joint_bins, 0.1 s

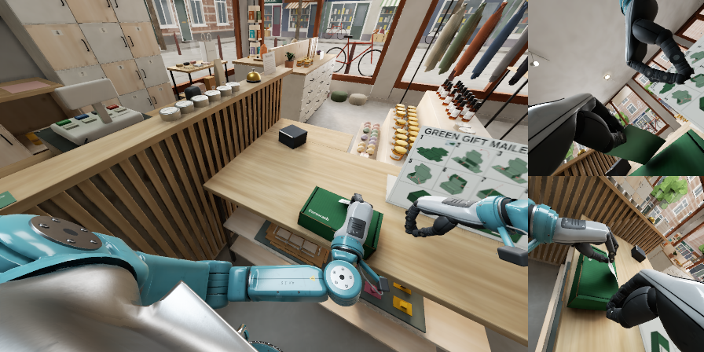R joints 103 45 -104 97 98 -42 -7, 535 -139 976, 0 1 -100, 55 84 0, 0, tips 14 42 124, 21 52 125, 4 50 125. L joints 27 0 -58 97 -74 -69 75, 540 -2 971, 86 13 -50, -49 -8 -87, 0, tips 15 -41 124, 21 -52 125, 5 -51 125. Torso joints 306. Base. Head 33 42. Camera 139 46 1368, 62 41 -67, 55 -84 0

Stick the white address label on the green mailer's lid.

128 128 128 128 128 128 128 0 128 128 128 128 128 128 128 128 128 126 129 127 128 126 128 130 0 128 128 128 128 128 128 128 128 128 128 128 128 128 128 128
